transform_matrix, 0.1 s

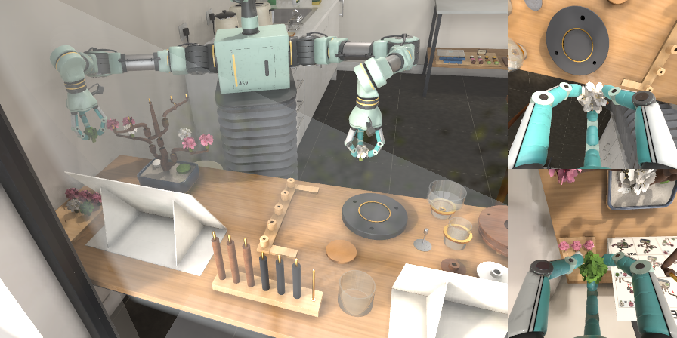R 381 -551 1022, 1 -3 -100, 80 60 -1, 34, tips 0 -24 146, 22 12 146, -22 13 146. L 512 315 958, 0 -1 -100, 40 -91 1, 34, tips 0 25 146, 23 -13 146, -21 -12 146. Base. Camera 1466 24 1577, -82 -4 -57, 1 100 -8
right matrix: -0.599 0.801 0.012 0.381 0.800 0.599 -0.035 -0.551 -0.035 -0.011 -0.999 1.022; gripper: 0.034; thumb: 0.000 -0.024 0.146; index: 0.022 0.012 0.146; middle: -0.022 0.013 0.146
left matrix: 0.914 0.405 0.001 0.512 0.405 -0.914 -0.005 0.315 -0.001 0.005 -1.000 0.958; gripper: 0.034; thumb: 0.000 0.025 0.146; index: 0.023 -0.013 0.146; middle: -0.021 -0.012 0.146
base: 0.000 0.000 0.000

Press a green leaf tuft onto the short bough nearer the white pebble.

right matrix: -0.557 0.831 -0.005 0.362 0.830 0.557 -0.024 -0.508 -0.017 -0.017 -1.000 1.069; gripper: 0.019; thumb: 0.000 -0.008 0.139; index: 0.001 0.001 0.135; middle: -0.001 0.001 0.135
left gripper: 0.019; thumb: 0.001 0.012 0.141; index: 0.007 0.000 0.138; middle: -0.010 -0.007 0.142
